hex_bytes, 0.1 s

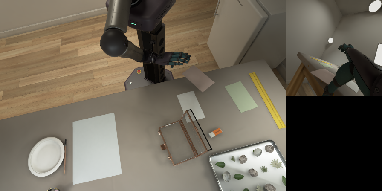R 123 765 564, 82 53 -23, 46 -84 -30, 96, tips 17 -35 109, 21 130 107, 4 130 108, -13 130 105, -31 124 85. Camera 829, -10 89 44, 99 11 0

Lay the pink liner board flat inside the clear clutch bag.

8027E281B8008008000008008538488017B28418017B38418017B78458117BB84D
